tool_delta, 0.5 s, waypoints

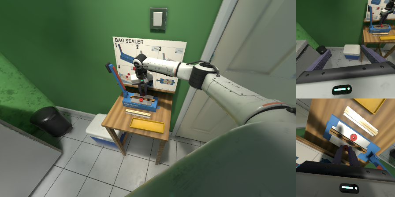R -35 488 525, 2 99 13, -98 4 -18, 23. L -523 241 0, -2 54 84, 100 4 0, 128. Base. Head -28 46. Camera 581, 0 72 70, 100 0 0

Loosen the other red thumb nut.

R500499500502501452513 L500500500 B500500500
